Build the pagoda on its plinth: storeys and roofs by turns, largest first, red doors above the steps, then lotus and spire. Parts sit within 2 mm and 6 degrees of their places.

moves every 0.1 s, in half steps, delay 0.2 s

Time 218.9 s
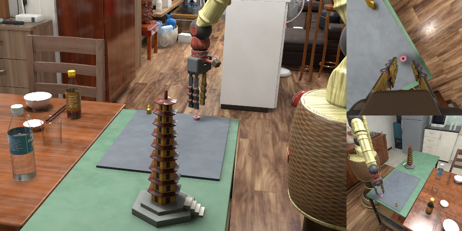C521 R525640651500600499566501575041e577491607

hold
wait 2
R500496496
hold
hold
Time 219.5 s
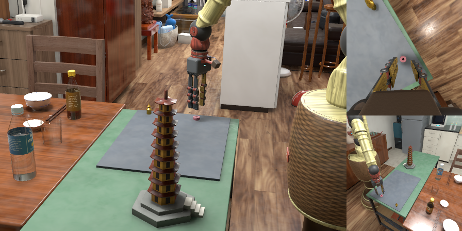C521 R525641651500600500566500575041e577491607

hold
R500504496
R500516496
R499530494
R500538496501500502500
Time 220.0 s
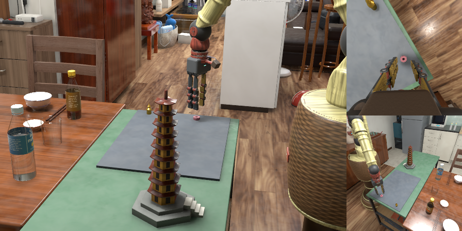C521 R525641651500600500566500575041e576491607

R502538495
R503530497501500502476
R501520497
R502512499
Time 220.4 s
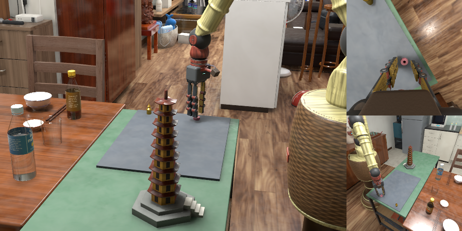C521 R524648650500600500566500575041e574496609

R502504499
hold
hold
hold
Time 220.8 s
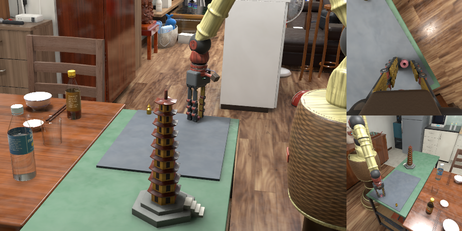C521 R524653650499600500566501575039e573499610

hold
hold
R501486497500500500494
R499474494
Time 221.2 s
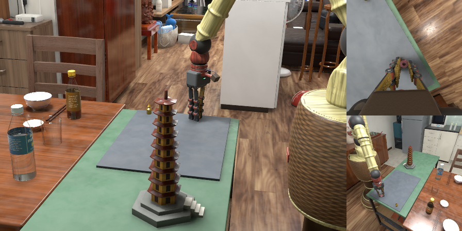C521 R525653650499600500566500575023e573499610

R497460477
R493454455
R490446432
R486442417
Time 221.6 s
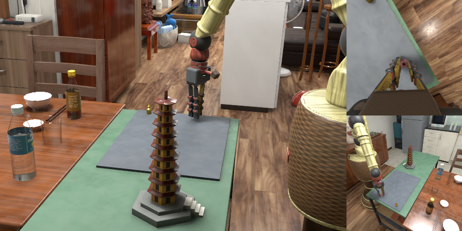C521 R524649648499600500566501575022e574495608

R484442409500500500500
R483444407
R483446407
R483446407
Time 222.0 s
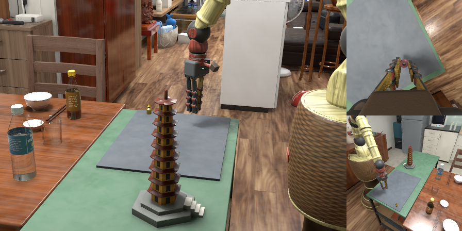C521 R521638632499600501566500575022e576486596

R483446407
R483446405
R483448405
R483448407
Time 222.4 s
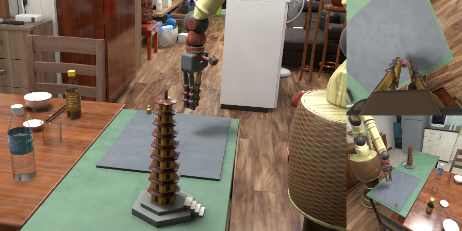C521 R517627613499600501566500575022e579477583

R482446408
R483446407
R483448407
R483448407
